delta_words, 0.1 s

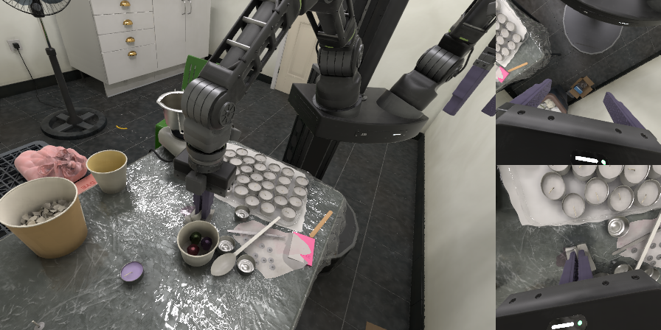R -33 444 350, 0 100 0, 93 0 -36, 4. L 520 173 483, 0 100 0, 97 0 24, 110. Camera 460, 10 64 76, 99 -15 0

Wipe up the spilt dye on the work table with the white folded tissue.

R right 1 away 14 tipaway 0 close 4 L right 0 tipaway 0
